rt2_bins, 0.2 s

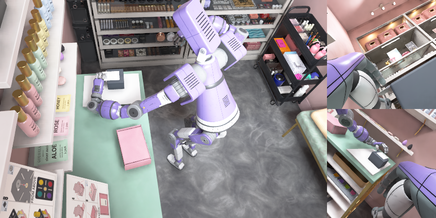R 413 -202 992, 8 24 -97, 30 92 26, 30, tips 15 25 124, 21 69 125, 4 69 125, -13 69 122. L 577 342 909, 59 -70 -41, -27 31 -91, 30, tips 15 -24 124, 21 -69 125, 4 -70 126, -12 -70 122. Base. Camera -354 868 2180, 33 -43 -84, -71 -70 8

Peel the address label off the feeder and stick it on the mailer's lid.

0 128 128 128 128 128 128 177 128 128 128 128 128 128 128 128 128 128 128 128 129 127 128 128 128 128 175 128 128 128 128 128 128 128 128 128 128 128 128 128 128 128
